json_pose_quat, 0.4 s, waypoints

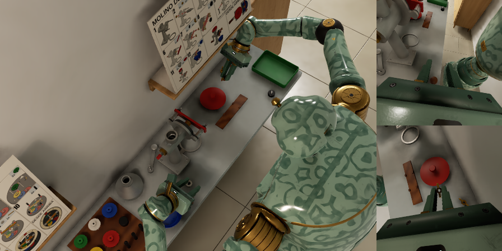R 559 -274 866, 6 61 -79, 98 -17 -6, 13. L 370 182 934, -1 -79 -61, -100 2 0, 37. Base. Camera -13 539 2315, 34 -34 -88, -79 -61 -7
{"right": {"position": [0.559, -0.274, 0.866], "rotation": [0.227, -0.729, -0.605, -0.228], "gripper": 0.013}, "left": {"position": [0.370, 0.182, 0.934], "rotation": [0.315, 0.629, -0.640, 0.310], "gripper": 0.037}, "base": [0.000, 0.000, 0.000]}

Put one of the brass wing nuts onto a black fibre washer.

{"right": {"position": [0.532, -0.219, 0.889], "rotation": [0.344, -0.768, -0.436, -0.319], "gripper": 0.000}}
